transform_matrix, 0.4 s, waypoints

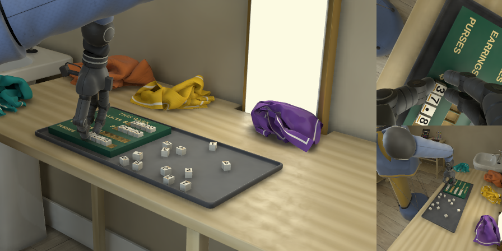R 573 -296 49, 7 17 -98, 100 -1 7, 12, tips 0 -18 177, 15 16 177, -15 19 178. Base. Camera -769 -947 629, 90 26 -36, 29 -96 2
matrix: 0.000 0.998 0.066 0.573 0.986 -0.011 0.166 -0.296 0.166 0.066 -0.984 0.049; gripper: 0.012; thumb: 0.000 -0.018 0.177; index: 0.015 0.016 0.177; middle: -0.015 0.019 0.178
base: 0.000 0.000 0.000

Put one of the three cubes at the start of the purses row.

matrix: 0.000 0.998 0.066 0.573 0.986 -0.011 0.166 -0.296 0.166 0.065 -0.984 0.049; gripper: 0.017; thumb: 0.000 -0.021 0.177; index: 0.015 0.019 0.177; middle: -0.015 0.022 0.178
